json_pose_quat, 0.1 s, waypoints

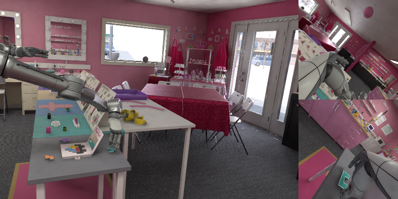R 689 -316 836, -21 6 -98, -39 -92 3, 50, tips 11 5 134, 16 96 135, 6 47 80, -11 43 71. L 519 281 1290, 29 -94 -17, -96 -28 -9, 104, tips 9 10 133, 25 -112 135, 7 -113 135, -11 -113 131. Base. Camera -65 -1308 1371, 70 69 -21, 71 -70 7
{"right": {"position": [0.689, -0.316, 0.836], "rotation": [0.008, -0.974, 0.197, 0.110], "gripper": 0.050, "thumb": [0.011, 0.005, 0.134], "index": [0.016, 0.096, 0.135], "middle": [0.006, 0.047, 0.080], "ring": [-0.011, 0.043, 0.071]}, "left": {"position": [0.519, 0.281, 1.290], "rotation": [0.359, 0.595, -0.482, 0.533], "gripper": 0.104, "thumb": [0.009, 0.010, 0.133], "index": [0.025, -0.112, 0.135], "middle": [0.007, -0.113, 0.135], "ring": [-0.011, -0.113, 0.131]}, "base": [0.000, 0.000, 0.000]}

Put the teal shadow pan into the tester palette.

{"right": {"position": [0.689, -0.315, 0.815], "rotation": [0.006, -0.976, 0.192, 0.107], "gripper": 0.039, "thumb": [0.013, 0.012, 0.134], "index": [0.016, 0.087, 0.135], "ring": [-0.011, 0.043, 0.070]}, "left": {"position": [0.519, 0.282, 1.290], "rotation": [0.359, 0.595, -0.482, 0.534]}, "base": [0.000, 0.001, 0.000]}
